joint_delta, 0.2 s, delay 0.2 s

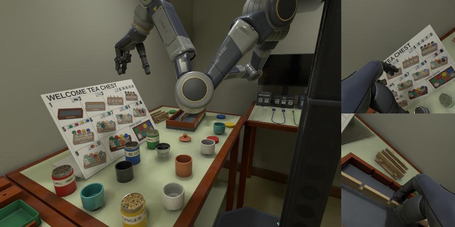R joints 59 44 -109 104 6 -63 60, 467 -123 69, 8 1 -100, 99 8 8, 1, tips 15 38 124, 24 53 126, 7 54 125, -10 43 56, -22 42 51. L joints 50 52 -34 110 39 -109 11, 480 309 323, 0 0 -100, -100 0 0, 96, tips 15 12 123, 23 -106 124, 6 -106 125, -10 -40 66, -21 -39 60. Torso joints 676. Base. Camera 41 809 368, 48 -82 -30, -87 -50 -3

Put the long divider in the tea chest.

R500498499495498505500499t502518493i497488495m499492496r500500500l500500500 Lt500500500i499500500m500500500r500500500l500500500
